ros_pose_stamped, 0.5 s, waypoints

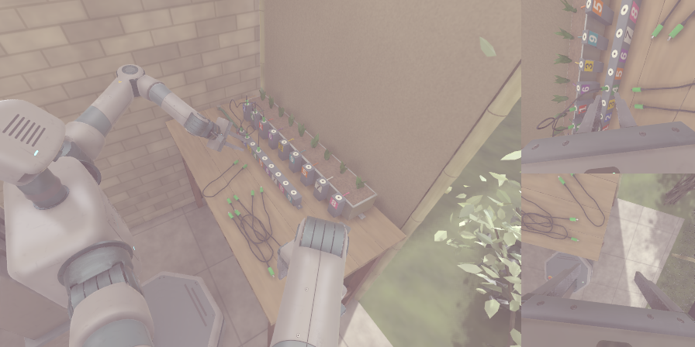R 406 -445 260, 0 0 -100, 0 -100 0, 128. L 669 221 131, 70 -3 -71, -69 -27 -67, 30. Base. Camera 219 -554 885, 40 56 -73, 81 -59 -1
right_pose: {position: {x: 0.4064, y: -0.4451, z: 0.2601}, orientation: {x: -1.000, y: 0.000, z: 0.001, w: 0.001}}
right_gripper: {position: 0.1280}
left_pose: {position: {x: 0.6686, y: 0.2209, z: 0.1307}, orientation: {x: -0.734, y: 0.562, z: -0.313, w: 0.217}}
left_gripper: {position: 0.0304}
base: {forward: 0.0000, left: 0.0000, turn_left: 0.000}

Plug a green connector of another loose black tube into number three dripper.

right_pose: {position: {x: 0.4065, y: -0.4453, z: 0.2598}, orientation: {x: -1.000, y: -0.001, z: 0.001, w: 0.001}}
left_pose: {position: {x: 0.6542, y: 0.2069, z: 0.0898}, orientation: {x: -0.396, y: 0.865, z: -0.074, w: 0.299}}
base: {forward: 0.0001, left: 0.0000, turn_left: 0.000}
